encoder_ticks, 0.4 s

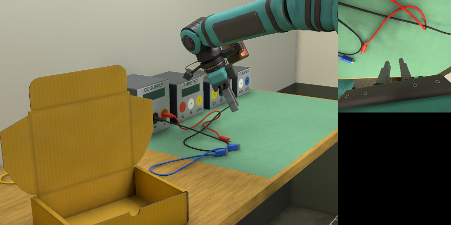R joints 10 0 106 -21 89 135, 567 -163 931, -29 -32 -90, 63 -77 8, 25. Base. Camera -362 971 1340, 70 -66 -28, -69 -72 -2
2160,2051,3251,1806,3058,3583,25,0,0,2048

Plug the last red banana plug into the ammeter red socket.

2167,2049,3273,1962,3138,3890,25,0,0,2048
